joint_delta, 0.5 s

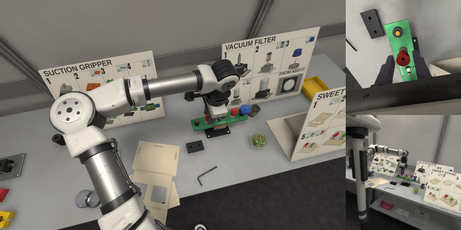R joints -26 104 86 115 75 88 1, 610 -236 126, 0 0 -100, 100 0 0, 37. Torso joints 604. Base. Camera 354 -57 655, 49 -7 -87, -21 -98 -4

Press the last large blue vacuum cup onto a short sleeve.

R500509486492484512505499 B500500500
